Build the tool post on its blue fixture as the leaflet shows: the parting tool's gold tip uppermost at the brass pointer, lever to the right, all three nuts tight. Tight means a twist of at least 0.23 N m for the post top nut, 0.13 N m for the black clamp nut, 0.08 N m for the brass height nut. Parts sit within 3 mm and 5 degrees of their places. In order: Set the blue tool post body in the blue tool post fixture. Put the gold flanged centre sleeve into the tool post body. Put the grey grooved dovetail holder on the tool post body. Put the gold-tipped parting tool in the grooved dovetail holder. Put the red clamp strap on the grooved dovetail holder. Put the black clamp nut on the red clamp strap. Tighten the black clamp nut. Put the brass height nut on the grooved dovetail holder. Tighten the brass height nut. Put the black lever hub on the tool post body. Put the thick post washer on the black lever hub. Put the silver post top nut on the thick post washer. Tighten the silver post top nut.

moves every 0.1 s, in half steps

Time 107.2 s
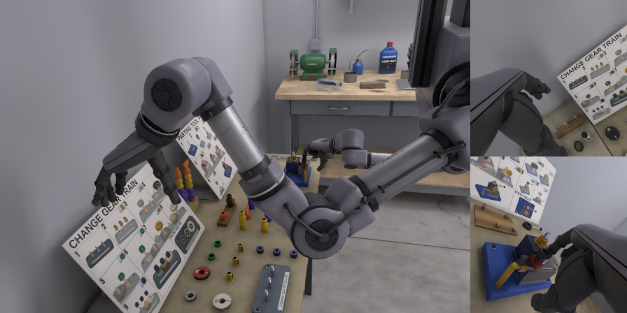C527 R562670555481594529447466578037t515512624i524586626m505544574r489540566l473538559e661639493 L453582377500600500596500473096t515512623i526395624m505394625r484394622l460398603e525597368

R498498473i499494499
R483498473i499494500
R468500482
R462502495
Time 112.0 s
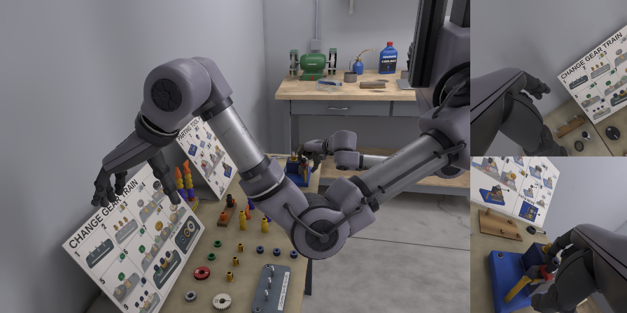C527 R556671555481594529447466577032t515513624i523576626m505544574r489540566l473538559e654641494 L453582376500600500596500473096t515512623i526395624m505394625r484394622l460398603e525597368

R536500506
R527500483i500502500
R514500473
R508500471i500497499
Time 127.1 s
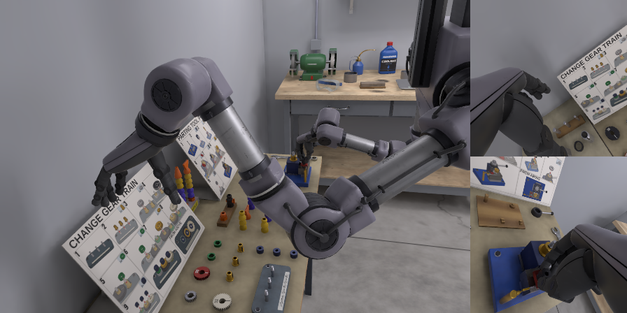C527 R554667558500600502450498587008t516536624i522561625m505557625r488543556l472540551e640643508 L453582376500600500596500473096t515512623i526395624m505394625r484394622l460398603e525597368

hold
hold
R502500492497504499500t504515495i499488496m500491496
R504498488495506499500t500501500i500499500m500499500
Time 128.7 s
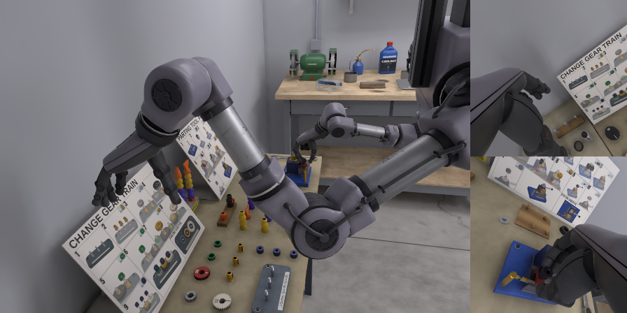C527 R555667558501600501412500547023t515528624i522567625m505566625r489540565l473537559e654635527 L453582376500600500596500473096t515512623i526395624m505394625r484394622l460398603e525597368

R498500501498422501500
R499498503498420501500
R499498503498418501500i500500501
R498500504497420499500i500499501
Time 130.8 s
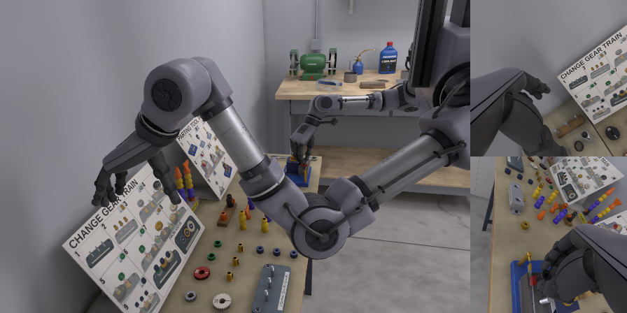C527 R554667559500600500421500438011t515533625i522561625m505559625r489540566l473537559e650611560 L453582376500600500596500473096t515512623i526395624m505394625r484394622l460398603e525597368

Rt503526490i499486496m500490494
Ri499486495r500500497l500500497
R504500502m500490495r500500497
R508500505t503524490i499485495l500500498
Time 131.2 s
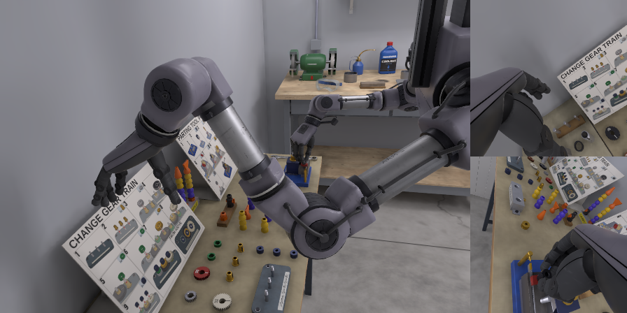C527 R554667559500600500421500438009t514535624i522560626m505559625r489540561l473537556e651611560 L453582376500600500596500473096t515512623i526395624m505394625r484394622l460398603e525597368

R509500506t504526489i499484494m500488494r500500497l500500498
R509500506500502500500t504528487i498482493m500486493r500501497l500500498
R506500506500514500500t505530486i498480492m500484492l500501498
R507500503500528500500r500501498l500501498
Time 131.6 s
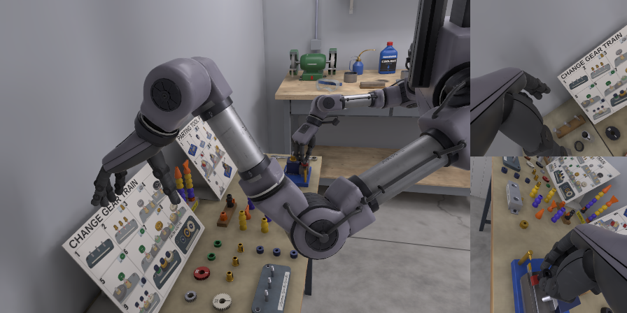C527 R555667559499600500418499443008t513537623i522561626m505559625r488541558l473538554e652608562 L452582376500600500596500473096t515512623i526395624m505394625r484394622l460398603e525597368

R507500503502536499500r500501498l500501498
R505500501502538499500
R505500501500538500500
R505500501500536500500t509529486i498480491r500501499l500501499
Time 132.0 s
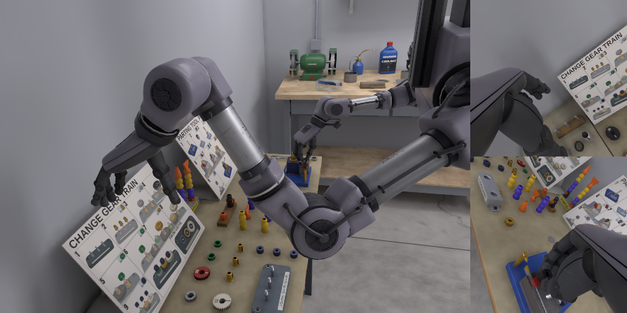C527 R555667559499600500407499463008t510537623i522560626m505560625r488542557l473539552e657607561 L452582376500600500596500473096t515512623i526395624m505394625r484394622l460398603e525597368

R504500500500538500500
R503500501502536499500
R504500502502524499500t511529486i498481492m500482491l500501499
hold
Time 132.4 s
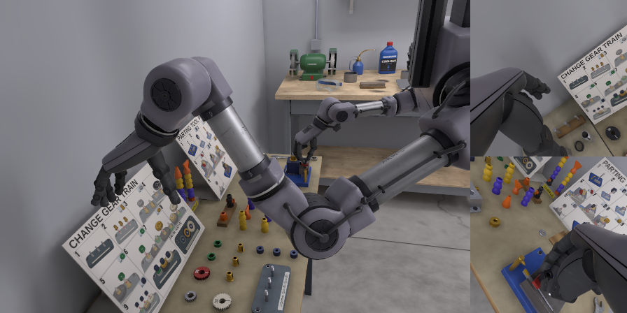C527 R555667558499600500401499485008t511537623i522559625m505561626r488543556l472540551e660611556 L452582376500600500596500473096t515512623i526395624m505394625r484394622l460398603e525597368

hold
hold
R505500504501512497500
R505500504501522497500t511529486
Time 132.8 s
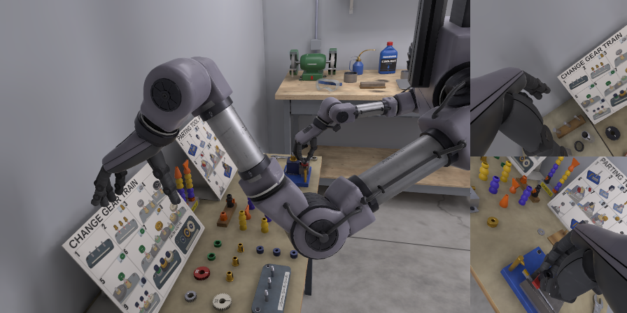C527 R555667558500600500401500490008t512537623i522560625m505561626r488543556l472540550e660612556 L452582376500600500596500473096t515512623i526395624m505394625r484394622l460398603e525597368

R507500503500526500500
R507500503500526500500
hold
R505502504501508497500t504526488m500479489
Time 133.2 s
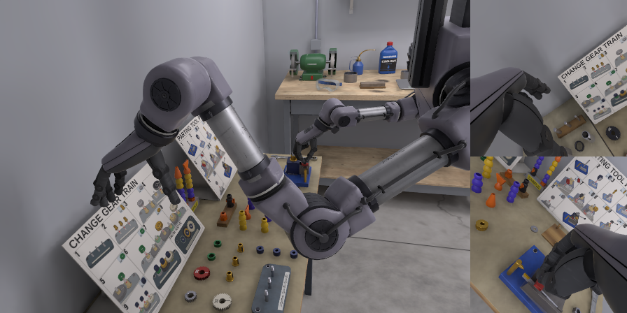C527 R555666558499600499400499503000t524550619i521556624m505561626r488543556l472540550e661616551 L452582376500600500596500473096t515512623i526395624m505394625r484394622l460398603e525597368

Rt497523488i499485494m500482491
R509502506t495514492
R504500502500500500500t495514492
hold
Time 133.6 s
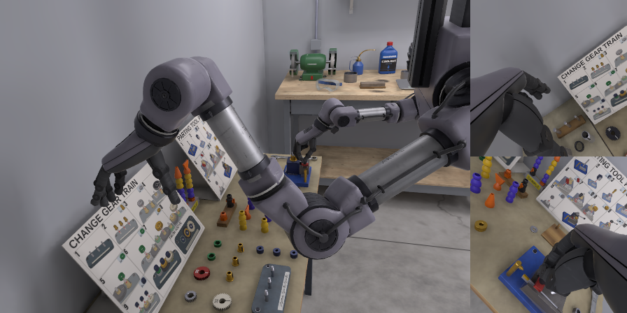C527 R555666558499600499400499503000t524552618i521557625m505560625r488543556l472540550e661617550 L452582376500600500596500473096t515512623i526395624m505394625r484394622l460398603e525597368

Rt496515492m500483492
Ri499483493
R503500501500500500500
Rm500483492
hold
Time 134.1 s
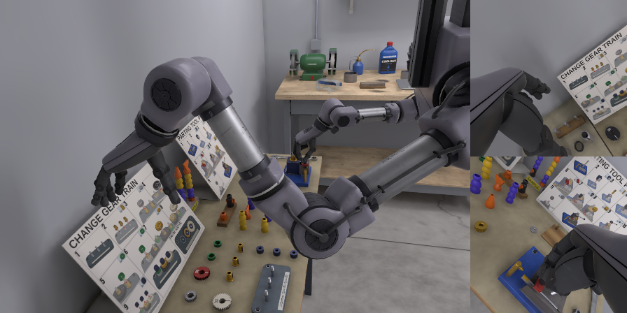C527 R554666558498600499400498503000t524552618i521558625m505559625r488543556l472540550e661617550 L452582376500600500596500473096t515512623i526395624m505394625r484394622l460398603e525597368

Rt496515491i499483493m500483491
Rt498514491i499484493
R507500503501502497500t497510493i499487495m500486493r500500501l500500501
R509502506502504496500t495494500i500498499m500495497r500498505l500499504
R511502507t493478504i501509501m500504499r500499505l501498506
R510500505501500497500t493473506i501512502m500507500r500498507l500499505
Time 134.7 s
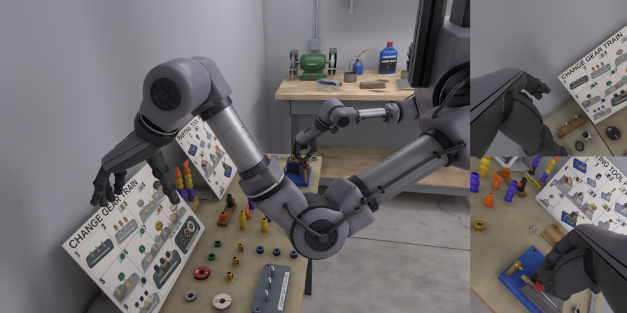C527 R555666558499600500400499505000t524548617i522562626m505563625r488541560l473539555e661617550 L452582376500600500596500473096t515512623i526395624m505394625r484394622l460398603e525597368

Rt491472506m500507500r500499506l500499505
R505504504t490476504i500504500m500504500
R500498500t496494501i500500499
R500490500t499502501i500499499m500499500r500500501
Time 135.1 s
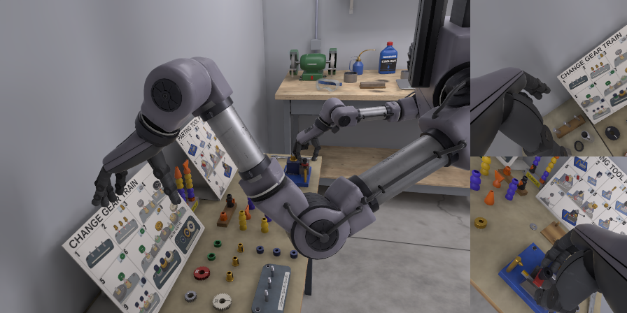C527 R556666559500600500400500505033t514520623i522568626m505568625r489540566l473538559e661616551 L453582376500600500596500473096t515512623i526395624m505394625r484394622l460398603e525597368

R500484500t501506500
R500484500t501505500
R500484500i500499499
R500484500i500499500
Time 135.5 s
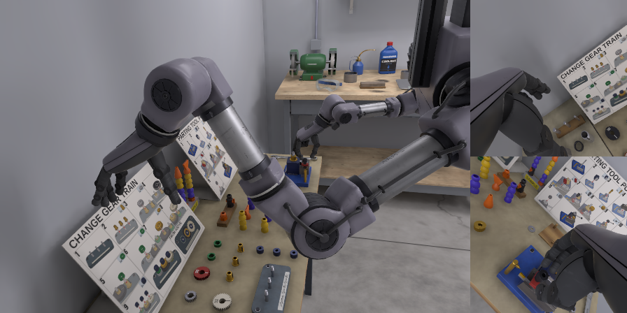C527 R556663559500600500400500504026t515526623i522567626m505567625r489540566l473538559e662612554 L453582376500600500596500473096t515512623i526395624m505394625r484394622l460398603e525597368

R499488498t500501501i500499500
Ri500499500
hold
hold
R499500503500498500500i500499500
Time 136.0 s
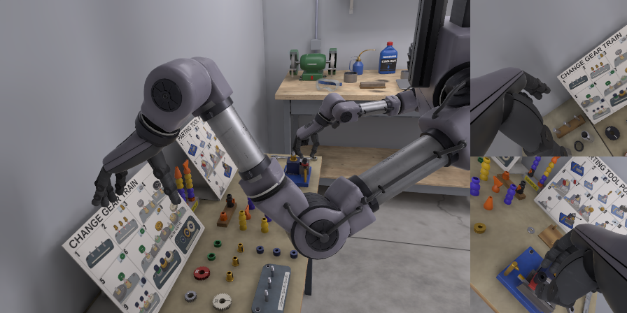C527 R556662558500600500400500504025t515527624i522566626m505567625r489540566l473538559e662611556 L453582376500600500596500473096t515512623i526395624m505394625r484394622l460398603e525597368

R498500501500488500500t500502500i500498500
R498500501500476500500t501506499i500496499m500497499r500500499l500500499
R497500502500464500500t500501500i500499500m500499500r500499500l500499500
R496500500500452500500m500499500r500500501
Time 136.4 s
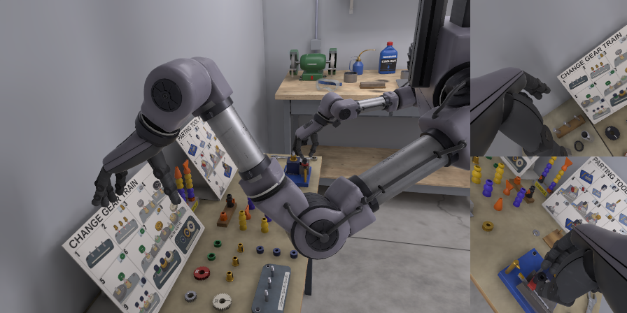C527 R555662559500600500401500489019t515531624i522563625m505565625r489540566l473538559e661606560 L453582376500600500596500473096t515512623i526395624m505394625r484394622l460398603e525597368

R494500501500444500500r500500501l500500501
R494500501500442500500i500501500
R494502501500442500500
R494504501500446500500
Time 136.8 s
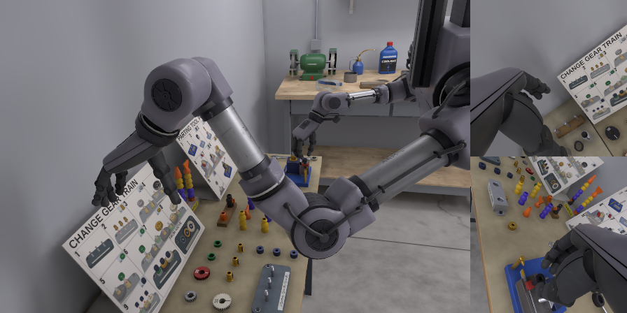C527 R554662559500600501413500451021t515529624i522565625m505565625r489540567l473538560e654604564 L453582376500600500596500473096t515512623i526395624m505394625r484394622l460398603e525597368

R496512500500466500500
R498520501
R502522499499498498500
R500516500
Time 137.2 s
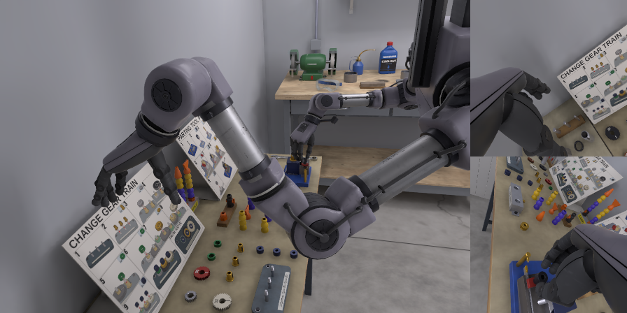C527 R554665559500600500422500438022t515529624i522565625m505565625r489540567l473538560e650610561 L453582376500600500596500473096t515512623i526395624m505394625r484394622l460398603e525597368

R500508500500500500500
hold
hold
hold
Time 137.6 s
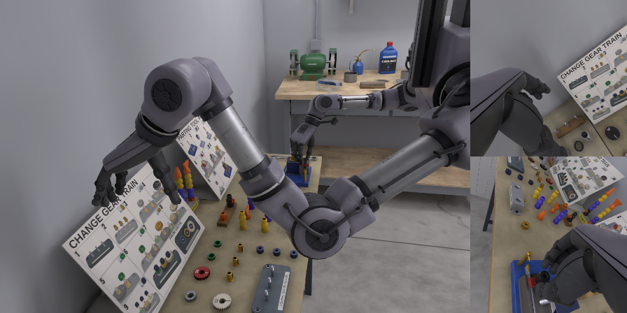C527 R554666559500600500422500438022t515528624i522565625m505565625r489540567l473538560e650611560 L453582376500600500596500473096t515512623i526395624m505394625r484394622l460398603e525597368

R503500501t500502500i500498500m500499500
R505502504t500505500i499495500m500496500
Rt500505500i499494500m500496500
R501500502t500505500i499494500m500496500
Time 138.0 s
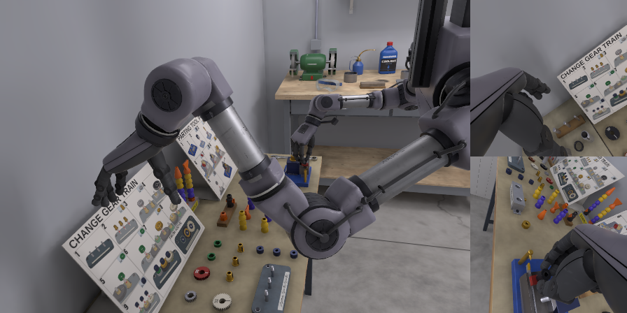C527 R554667559500600500422500438014t515532625i522562626m505561625r489540567l473538560e651610561 L453582376500600500596500473096t515512623i526395624m505394625r484394622l460398603e525597368

Rt500505500i500499499m500496500
Rt500500499m500496500
Rt500499499m500495500
Rt501507498i500495499m500498499r500500499
Rt502520494i499489497m500494496r500500497l500500498
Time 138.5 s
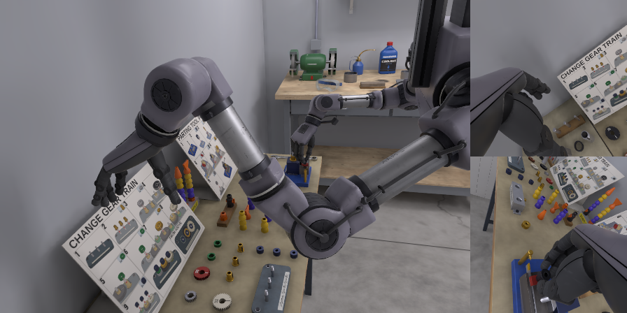C527 R554667559500600500422500438012t515533624i522562625m505558626r489540566l473538560e651610561 L453582376500600500596500473096t515512623i526395624m505394625r484394622l460398603e525597368

Rt503526490i499486495m500490494
Rt503525491i499486495r500500497l500500497
R503500501i499485495r500500497
R507500503t503525490m500490495r500500497l500500498
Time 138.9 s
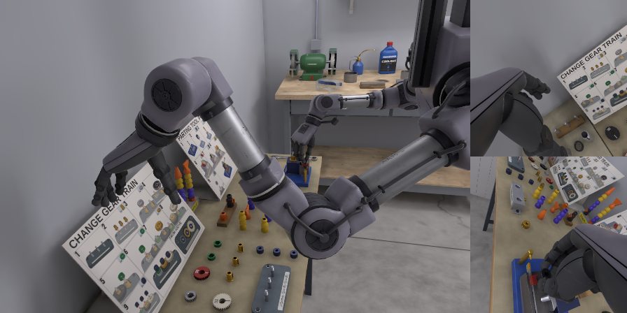C527 R554667560500600500422500438009t515536624i522561625m505557624r489540563l473538557e651609561 L453582376500600500596500473096t515512623i526395624m505394625r484394622l460398603e525597368

R508500505m500489495r500500497l500500498
R510500505500502500500t504527488i499482493m500487493r500500497l500500498
R510500505500514500500t504529486i498479492m500485492l500500498
R509500504501528497500t504530486m500484492r500501497l500501498
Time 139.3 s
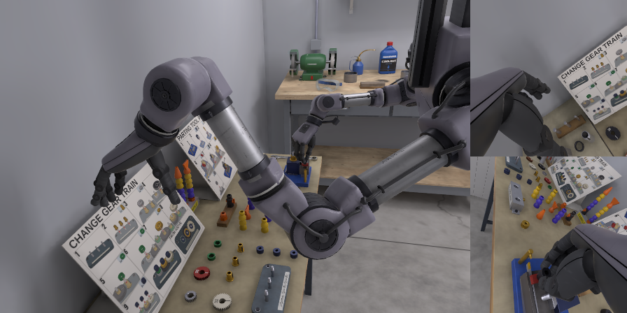C527 R555667560499600500419499441008t514538624i522563626m505559625r489540559l473538554e653606563 L452582376500600500596500473096t515512623i526395624m505394625r484394622l460398603e525597368

R508500502501536497500t505529486i498478491m500483491l500501498
R507500500502536499500t506528487l500501498
R507500500502536499500r500501499
R507500500502536499500
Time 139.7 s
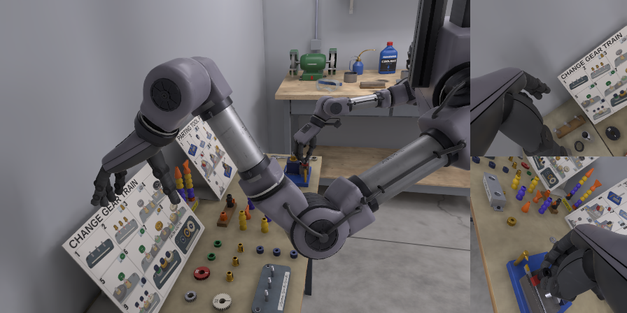C527 R555667559499600500407499463008t511539623i522563626m505560625r488541557l473539552e658606561 L452582376500600500596500473096t515512623i526395624m505394625r484394622l460398603e525597368

R507500500500538500500t509528486r500502499l500501499
R507500500500534500500
R507500500502524499500
hold
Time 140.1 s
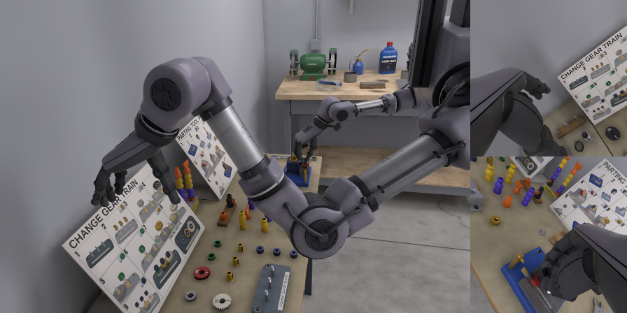C527 R556667559499600500401499484007t510539623i522563626m505559625r488543556l472540551e661609558 L452582376500600500596500473096t515512623i526395624m505394625r484394622l460398603e525597368

Rt511527487i498477491
hold
R507500500499502498500
R510500501500512496500t512527487
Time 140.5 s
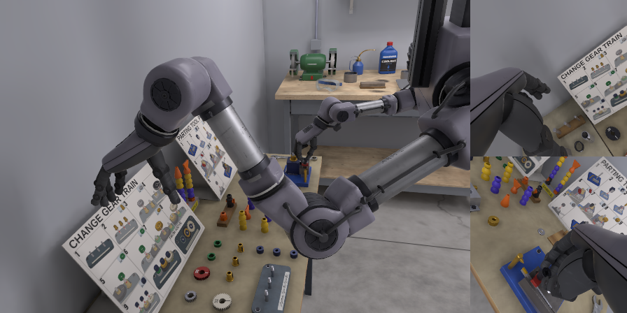C527 R556667559499600500401499486007t511540623i522563626m505559625r488543556l472540551e661609557 L452582376500600500596500473096t515512623i526395624m505394625r484394622l460398603e525597368

R513500499500522496500
R512500497500528496500
R512500497501530497500
R511502498501530497500t511526487i498478491m500481490
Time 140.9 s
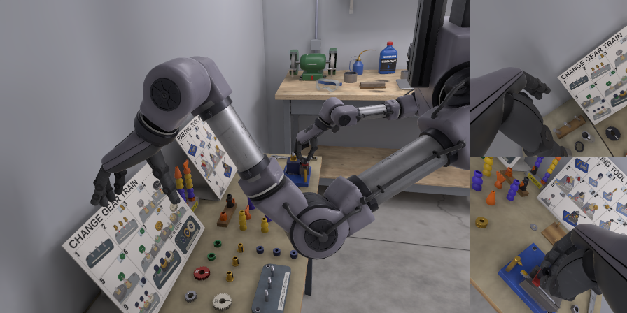C527 R556666559500600500400500505008t513540623i522564626m505561626r488543556l472540551e662614553 L452582376500600500596500473096t515512623i526395624m505394625r484394622l460398603e525597368

R511502498501528497500
R511502498501518497500
Ri498476490
Rt505525488i498475490
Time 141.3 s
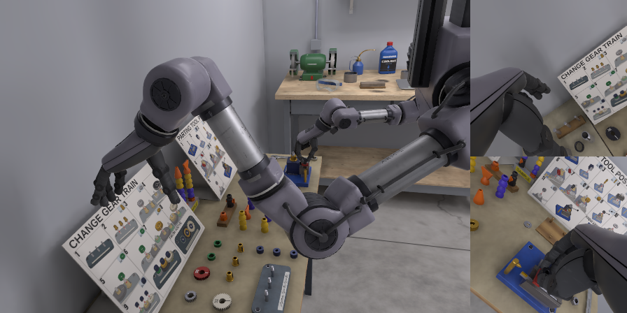C527 R556666559500600500401500514008t518540623i522564626m505561626r488543556l472540551e662618548 L452582376500600500596500473096t515512623i526395624m505394625r484394622l460398603e525597368

hold
R510502501501506497500t504525488i498477491m500480489
R511502498501518497500
R511502498501528497500
R511502498499522498500
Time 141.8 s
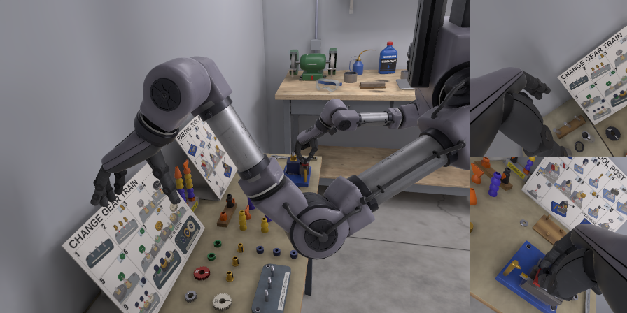C527 R556666558500600500403500524008t517540623i522564626m505562626r488543556l472540551e661622544 L452582376500600500596500473096t515512623i526395624m505394625r484394622l460398603e525597368

Rt505524489i498475490
R510502501501504497500
hold
hold
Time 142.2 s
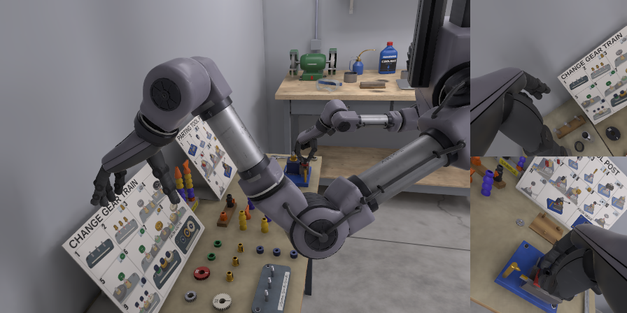C527 R556666558500600500404500528008t516539623i522563626m505562626r488543556l472540551e661624542 L452582376500600500596500473096t515512623i526395624m505394625r484394622l460398603e525597368

R504500500500500500500
hold
hold
R505500501
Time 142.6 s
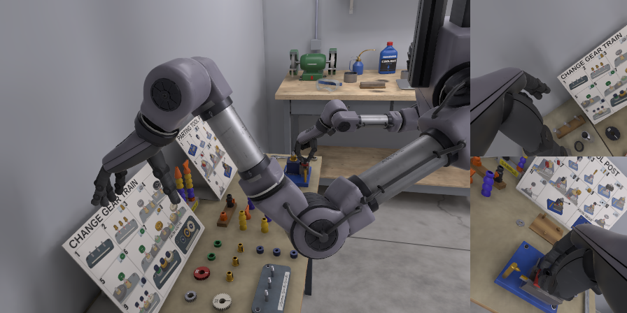C527 R556666558499600500404499528008t516539624i522563626m505561626r488543556l472540551e661624542 L452582376500600500596500473096t515512623i526395624m505394625r484394622l460398603e525597368

R503500501500500500500
hold
Rt505526488i498477490
hold
R502500499500500500500
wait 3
R503500501
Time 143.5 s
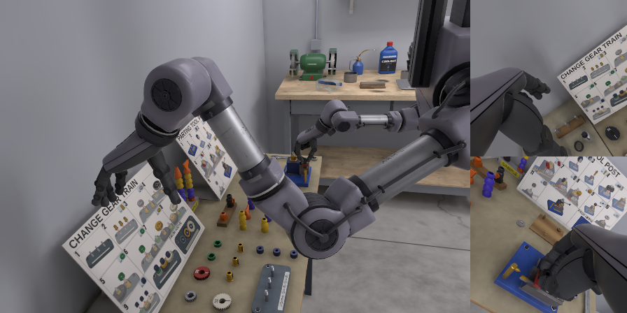C527 R555666558499600500404499527008t515538624i522561626m505561626r488543556l472540551e660624542 L453582376500600500596500473096t515512623i526395624m505394625r484394622l460398603e525597368

R505500501t503515494i499488496m500488495
R510502501501506497500t500501500i500499500m500499500
R514502501501506495500t500499500i500501500m500501500
hold
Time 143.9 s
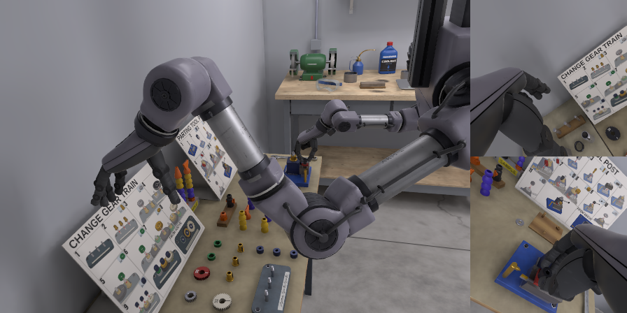C527 R556666558500600500404500529013t515538624i522567627m505565627r488543556l472540551e661624542 L452582376500600500596500473096t515512623i526395624m505394625r484394622l460398603e525597368

Rt500498500i500498499m500499499
Rt500498500i500497499m500498499
Rt500495500i500499499m500501499
Rt500490500i500502498m500504498r500498504l500499504
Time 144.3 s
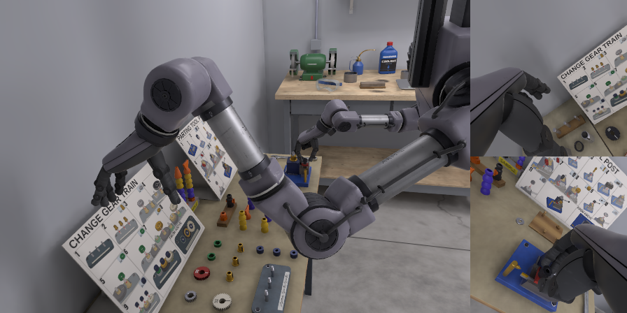C527 R557666558501600500404501529019t515534624i522569626m505567626r488543556l472540551e661624542 L452582376500600500596500473096t515512623i526395624m505394625r484394622l460398603e525597368

R505500501i500502498m500504498r500497506l501498505
R504492502m500503498r500498508l501498506
R501484502m500501499l500499504
R500476500t500499500m500499500r500500504l500500503
